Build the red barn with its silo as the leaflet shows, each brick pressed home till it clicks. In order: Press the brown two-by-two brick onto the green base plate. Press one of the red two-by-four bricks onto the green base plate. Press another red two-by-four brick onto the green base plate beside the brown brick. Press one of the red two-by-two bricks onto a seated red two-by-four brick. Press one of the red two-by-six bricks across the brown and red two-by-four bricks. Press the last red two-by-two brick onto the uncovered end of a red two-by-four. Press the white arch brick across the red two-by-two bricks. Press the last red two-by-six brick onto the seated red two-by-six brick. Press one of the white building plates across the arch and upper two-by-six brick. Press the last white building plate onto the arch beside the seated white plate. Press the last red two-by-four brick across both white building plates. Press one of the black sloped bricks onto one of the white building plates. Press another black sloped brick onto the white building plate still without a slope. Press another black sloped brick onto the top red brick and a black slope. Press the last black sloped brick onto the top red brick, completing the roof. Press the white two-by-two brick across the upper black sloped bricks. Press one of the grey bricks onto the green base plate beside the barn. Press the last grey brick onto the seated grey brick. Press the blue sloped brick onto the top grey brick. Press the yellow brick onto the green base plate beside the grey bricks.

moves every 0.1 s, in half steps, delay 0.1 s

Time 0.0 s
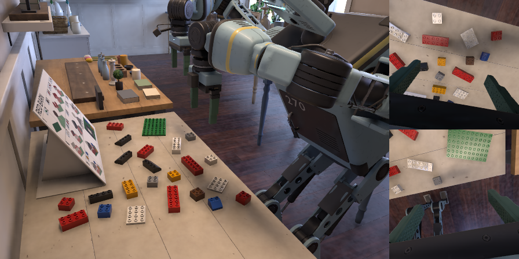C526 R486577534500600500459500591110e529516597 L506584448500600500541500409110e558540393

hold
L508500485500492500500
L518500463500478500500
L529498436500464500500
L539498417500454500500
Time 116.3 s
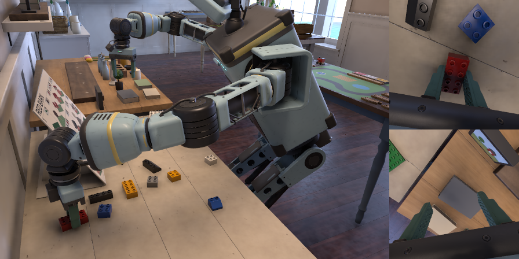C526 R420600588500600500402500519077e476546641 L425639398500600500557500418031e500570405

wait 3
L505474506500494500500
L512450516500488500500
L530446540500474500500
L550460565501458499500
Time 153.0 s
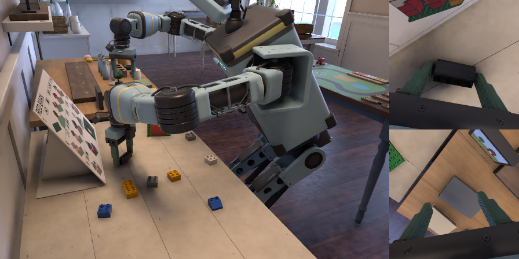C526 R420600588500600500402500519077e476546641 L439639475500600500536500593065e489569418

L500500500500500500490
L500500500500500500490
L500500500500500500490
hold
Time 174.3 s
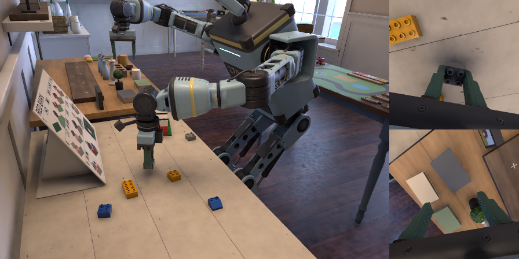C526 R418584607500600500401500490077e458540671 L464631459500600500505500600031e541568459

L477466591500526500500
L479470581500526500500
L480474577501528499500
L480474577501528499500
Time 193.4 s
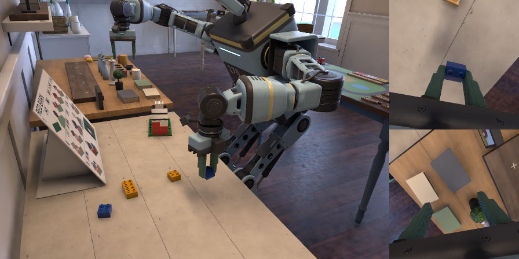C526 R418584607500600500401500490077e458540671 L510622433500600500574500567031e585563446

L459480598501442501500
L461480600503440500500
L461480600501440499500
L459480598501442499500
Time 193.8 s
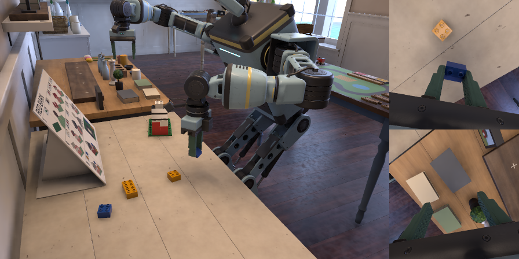C526 R418584607500600500401500490077e458540671 L501617454500600500539500592031e577562446

L459480598500442500500e438488512
L459480598500440500500e434486516
L459480598500440500500e429490520
L459482598501440499500e428490524
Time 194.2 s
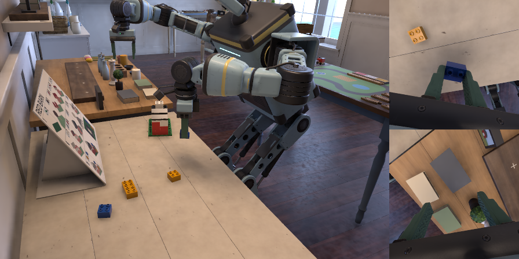C526 R418584606500600500401500490077e458540671 L492613475500600500497500600031e564560449

L459480598501442501500e428484530
L459478598501442501500
L459480598500442500500
L459480598501440499500
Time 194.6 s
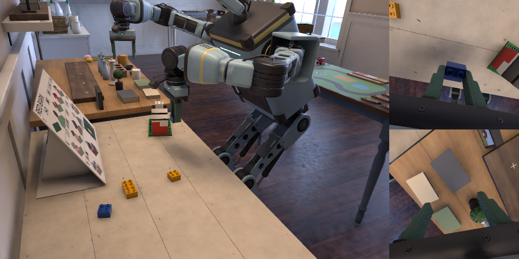C526 R418584606500600500401500490077e458539672 L483608497500600500455500589031e548557455

L459478598500440500500
L461480597500442500500
L461480600500442500500
L459480598500440500500e432476571
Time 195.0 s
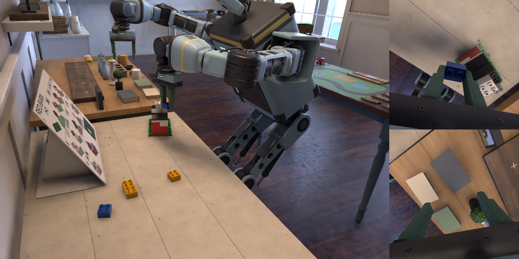C526 R418584607500600500401500490077e458539672 L474604518500600500422500562031e531555467

L459480598500440500500
L461482597501442501500
L461486597501444501500
L463496590500446500500
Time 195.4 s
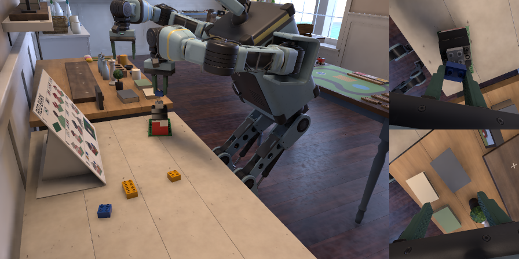C526 R418584607500600500401500490077e458540671 L465600539500600500403500523031e517551483

L472526571500458500500
L480560547501472501500
L490588522501486501500
L497596505
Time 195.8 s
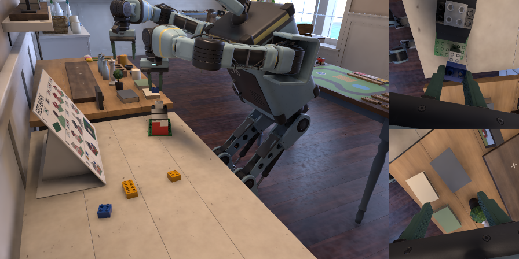C526 R418584607500600500401500490077e458540672 L459605555500600500400500492031e509553497

L500582500
L501562499
L501532499
L500510500
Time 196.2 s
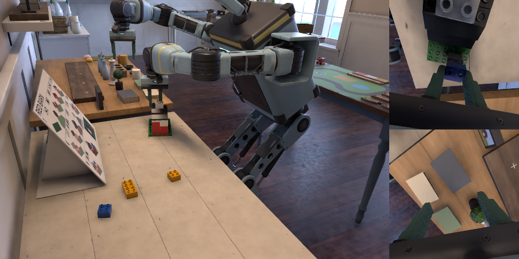C526 R418584607500600500401500490077e458540671 L459623555500600500401500490031e509562497

hold
hold
L498506504497496500500
L498512507496494498500
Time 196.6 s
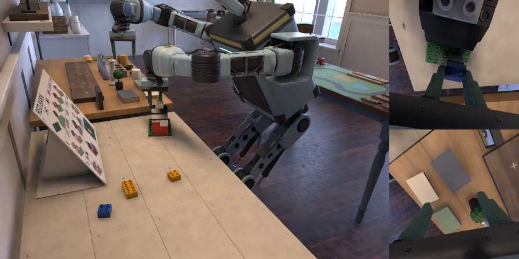C526 R418584607500600500401500490077e458540672 L459624555500600500401500489031e509563497

L498512504
L499510501
L500514500
L500518500
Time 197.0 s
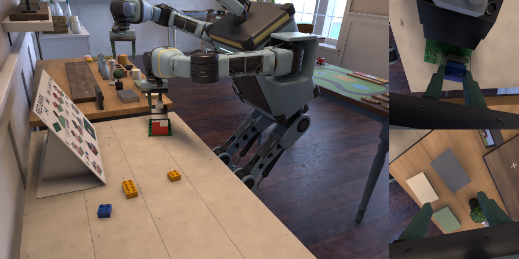C526 R418584607500600500401500490077e458540672 L458627556501600498401500487031e508564499

L500526500
L500536500
L500542500
L500544500
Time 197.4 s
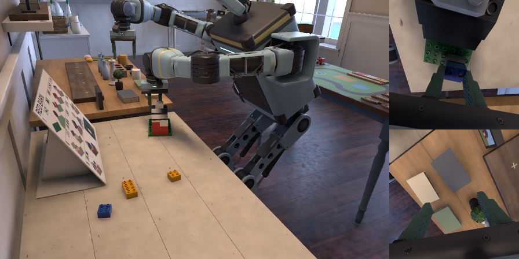C526 R418583607500600500401500490077e458540671 L458627556501600499401501487031e508564500

L501530499
L501518499
L500514500
hold
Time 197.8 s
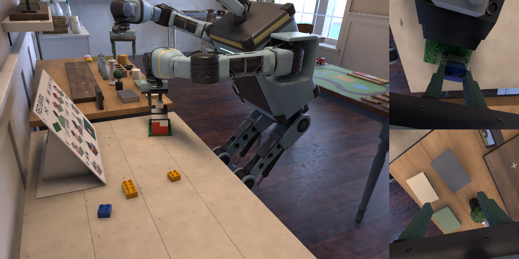C526 R418584607500600500401500490077e458540672 L458627556501600499401501487031e508564499

hold
hold
L500504500
L500496500
L500494500499498501500
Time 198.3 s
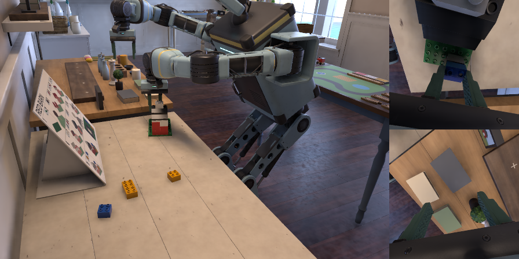C526 R418584607500600500401500490077e458540672 L458627556501600499401501487031e508564500

L499492501
L500496500499500501500
L503500500
L503504497500502500500
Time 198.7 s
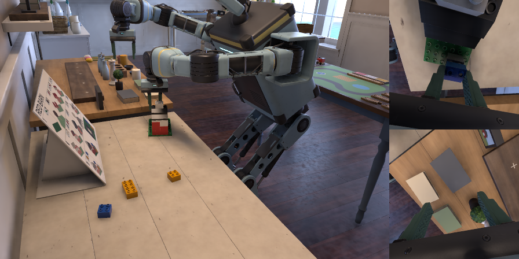C526 R418584607500600500401500490077e458540672 L458626556500600498401500486031e508563500

L501506499
L500512500
L500516500
L500512500
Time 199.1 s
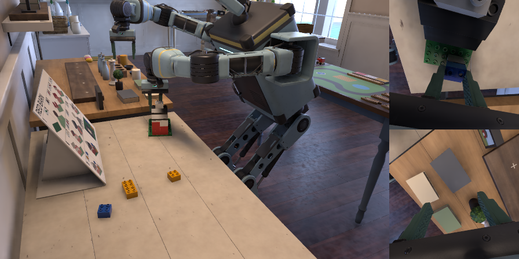C526 R418584607500600500401500490077e458540671 L458627556500600498401500487031e508564499

hold
L500512500500500500500
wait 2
L500522500
L500532500
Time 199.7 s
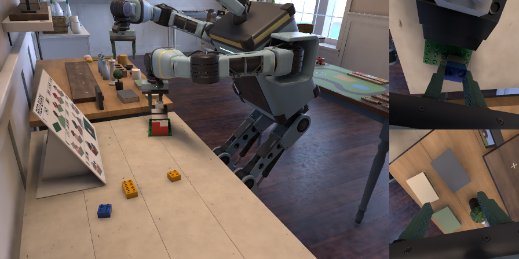C526 R418584607500600500401500490077e458540671 L458627556499600498401499487031e508564499

L500534500
hold
L500522500
L500510500
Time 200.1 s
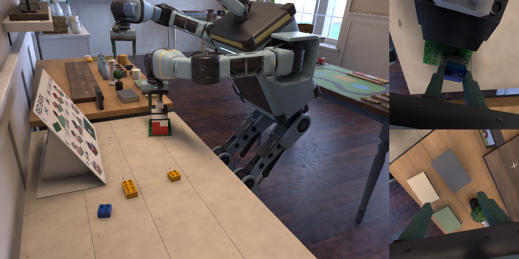C526 R418583607500600500401500490077e458540671 L458628556499600498401499487031e508565499

L500506500
hold
hold
L500506500500500500514
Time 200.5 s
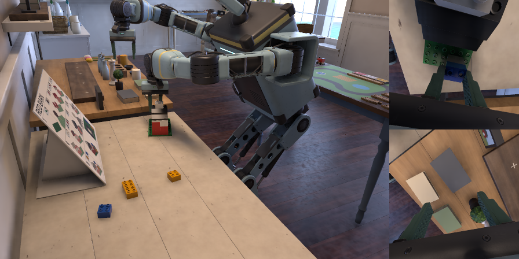C526 R418584607500600500401500490077e458540672 L458628556499600498401499487031e508565499

hold
hold
hold
L501488501e499484501
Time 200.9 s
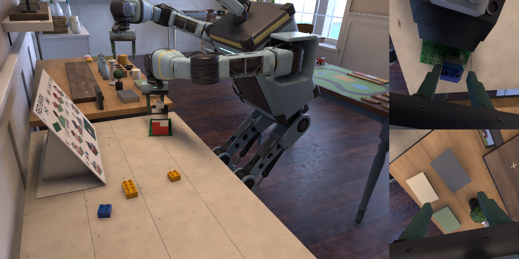C526 R418584607500600500401500490077e458540672 L458629556500600498401499487045e508565499

L501458501
L500428500
L499408499
L499396499
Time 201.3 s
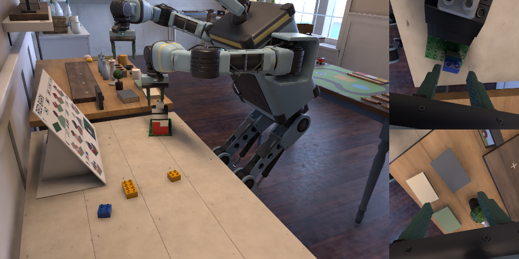C526 R418584607500600500401500490077e458540672 L459618556499600498401499487045e508560499

L500394497
L504408486500504500510
L509434465500510500500
L513470440499518499500
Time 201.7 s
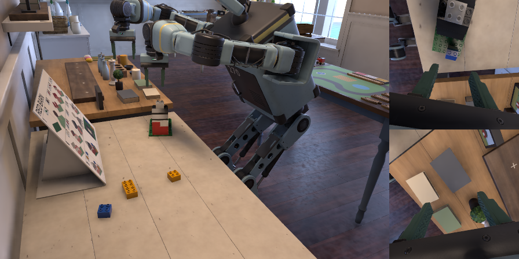C526 R418584607500600500401500490077e458540671 L459597554499600498401499490055e509548498

L520504418500526497500
L524526406501530499500
L524532401500530500500
L524534401500530500500
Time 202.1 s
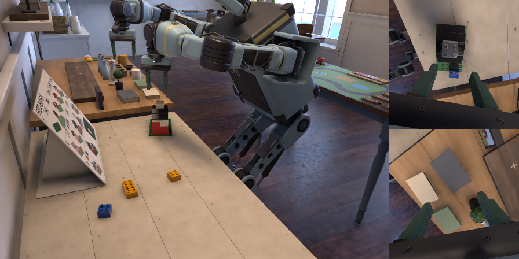C526 R418584607500600500401500490077e458540672 L464598536499600499400499509055e516549485

L525534402500530500500
L525536402500530497500
L525534402500530497500
L525534402500530500500
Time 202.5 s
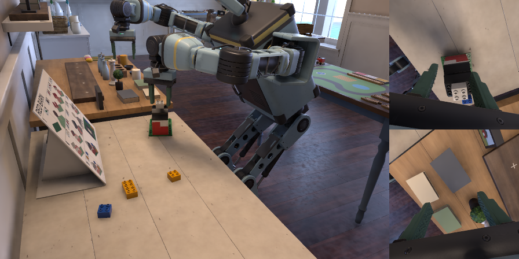C526 R418584607500600500401500490077e458540672 L469605515500600499405500531055e528554470

L524534401500530500500e559514452
L524536401500530500500
L524534401500530500500
L525534402500530500500
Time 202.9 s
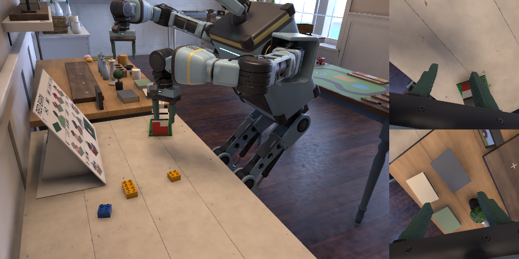C526 R418584607500600500401500490077e458540672 L474613494500600499414500551055e541558459

L525534402500532500500
L524534401500532500500
L524534404500530500500
L525534402500530500500e539508484
